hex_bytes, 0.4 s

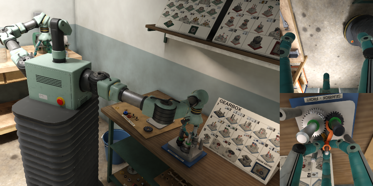R 349 735 1013, 0 100 0, -12 0 99, 14, tips 0 -14 146, 14 8 146, -13 8 146. L -655 522 1629, 0 100 0, 95 0 -32, 142, tips 0 82 147, 71 -41 147, -71 -41 147. Base. Camera 842, 4 44 90, 100 -9 0

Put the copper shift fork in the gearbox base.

7FB7FD8328038048B5FF3800800800800800800800800800800800800800800800000800800800800800800800800800800800800
